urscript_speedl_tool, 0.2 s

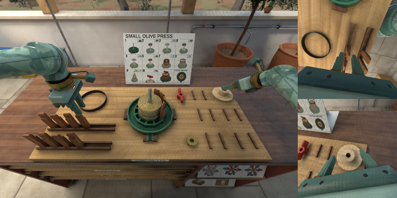R 422 438 487, -25 76 60, 92 0 38, 75. L -263 381 296, 1 100 0, -1 0 -100, 26. Base. Head 0 48. Camera 553, 0 74 67, 100 0 0

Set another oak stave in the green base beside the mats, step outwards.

speedl(in_tool([0.000, 0.000, 0.000, 0.00, 0.00, 0.00]), a=5) # right
rq_move(81) # right
speedl(in_tool([-0.046, 0.024, 0.008, -0.01, -0.02, -0.04]), a=5) # left
rq_move(195) # left
set_base([0.000, 0.000, 0.00])
set_head([0.00, 0.00])
